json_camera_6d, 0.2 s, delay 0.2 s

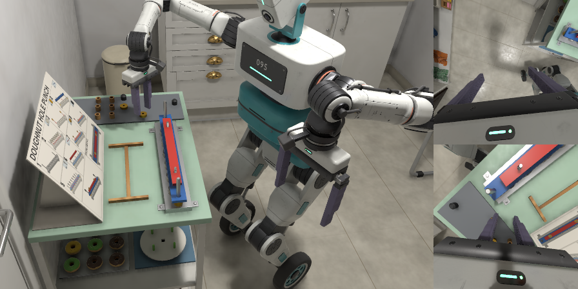R -267 -131 1522, -6 77 63, -57 50 -66, 43. L 188 120 927, -6 77 64, -61 -54 59, 128. Base. Camera 972, 6 -77 -64
{"right": {"position": [-0.267, -0.131, 1.522], "rotation": [0.821, 0.396, -0.411, -0.568, 0.495, -0.657], "gripper": 0.043}, "left": {"position": [0.188, 0.120, 0.927], "rotation": [-0.792, 0.354, -0.498, -0.608, -0.536, 0.586], "gripper": 0.128}, "base": [0.000, 0.000, 0.000]}

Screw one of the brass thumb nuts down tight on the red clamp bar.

{"right": {"position": [-0.278, -0.142, 1.585], "rotation": [0.951, 0.235, -0.200, -0.303, 0.594, -0.745], "gripper": 0.043}, "left": {"position": [0.188, 0.120, 0.927], "rotation": [-0.792, 0.353, -0.498, -0.608, -0.535, 0.587], "gripper": 0.128}, "base": [0.000, 0.000, 0.000]}
